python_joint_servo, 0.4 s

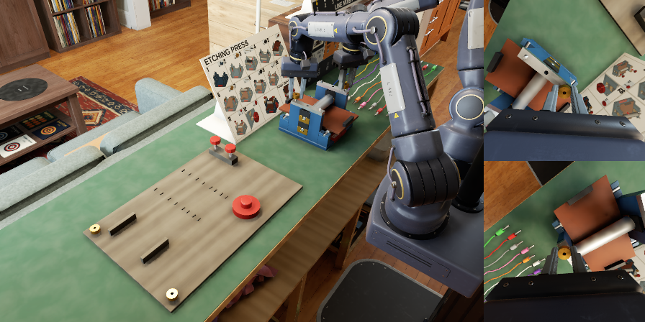R joints 5 23 18 100 -30 66 -127, 450 -195 158, 0 0 -100, 45 89 0, 24. L joints -46 56 -33 64 9 74 147, 539 -25 159, 0 0 -100, 80 60 0, 24. Torso joints 530. Base. Camera -19 932 773, 49 -60 -64, -77 -64 1
right.servo_j([0.089, 0.403, 0.322, 1.738, -0.518, 1.156, -2.214])
right.gripper.move(0.024)
left.servo_j([-0.796, 0.969, -0.582, 1.117, 0.159, 1.289, 2.559])
left.gripper.move(0.024)
torso.move(0.530)
base.move(0.000, 0.000, 0.000)

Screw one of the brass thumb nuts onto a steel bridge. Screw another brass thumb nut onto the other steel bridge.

right.servo_j([0.091, 0.407, 0.320, 1.747, -0.522, 1.144, -2.210])
right.gripper.move(0.000)
left.servo_j([-0.793, 0.975, -0.580, 1.122, 0.160, 1.282, 2.558])
left.gripper.move(0.000)
